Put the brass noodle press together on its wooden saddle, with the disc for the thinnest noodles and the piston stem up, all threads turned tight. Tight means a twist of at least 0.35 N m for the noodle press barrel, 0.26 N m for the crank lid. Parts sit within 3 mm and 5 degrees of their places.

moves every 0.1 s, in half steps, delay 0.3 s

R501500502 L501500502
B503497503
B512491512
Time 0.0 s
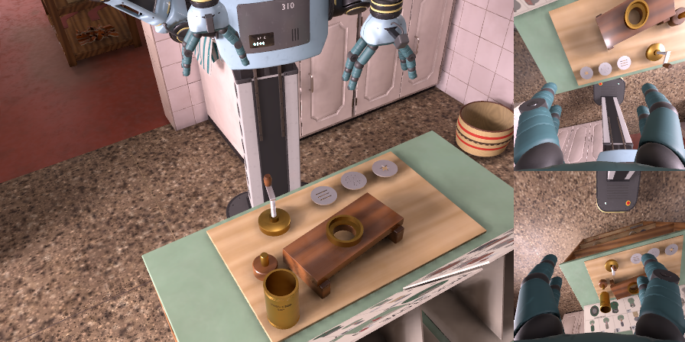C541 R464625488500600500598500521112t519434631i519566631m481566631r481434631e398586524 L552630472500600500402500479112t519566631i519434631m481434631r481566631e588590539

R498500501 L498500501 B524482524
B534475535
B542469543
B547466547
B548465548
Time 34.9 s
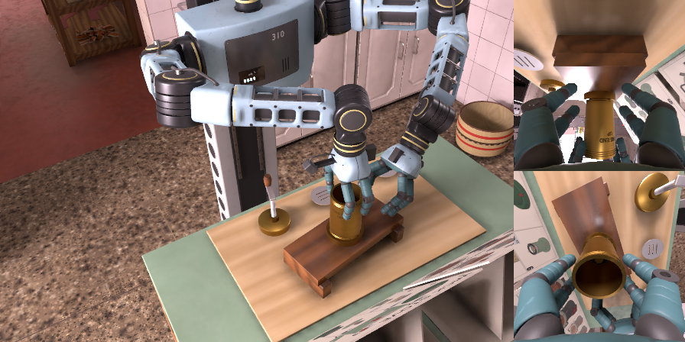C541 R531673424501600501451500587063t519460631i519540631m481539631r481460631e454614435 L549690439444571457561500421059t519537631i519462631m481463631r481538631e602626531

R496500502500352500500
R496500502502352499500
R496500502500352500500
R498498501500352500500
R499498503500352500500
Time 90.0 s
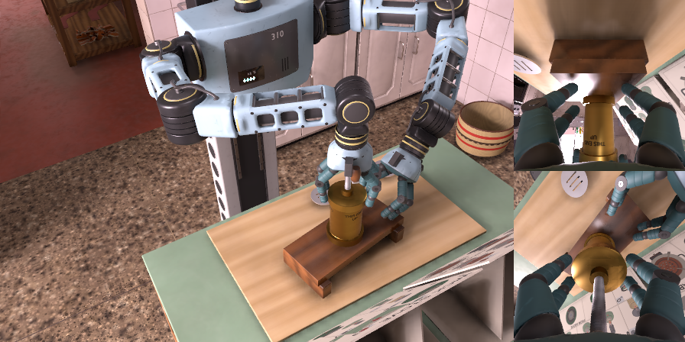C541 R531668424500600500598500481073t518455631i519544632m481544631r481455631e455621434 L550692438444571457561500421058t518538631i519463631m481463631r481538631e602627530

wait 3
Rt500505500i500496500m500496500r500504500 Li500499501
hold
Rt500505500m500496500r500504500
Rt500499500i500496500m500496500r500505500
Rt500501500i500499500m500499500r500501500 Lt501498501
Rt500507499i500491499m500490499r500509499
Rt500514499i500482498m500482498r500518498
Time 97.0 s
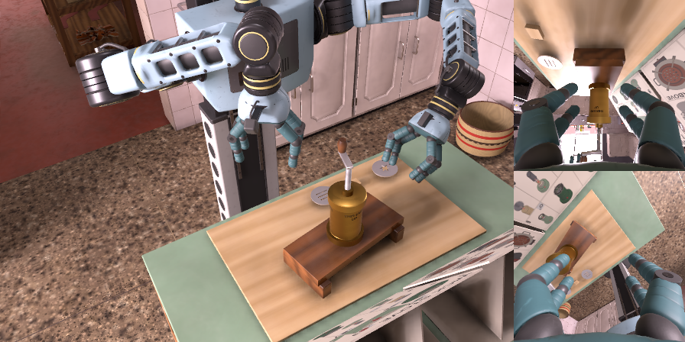C541 R493631415500600499403500523080t519452631i519548631m481548631r481452631e423601437 L565676450444571457561500421057t518537631i519463631m481463631r481538631e606624549

done
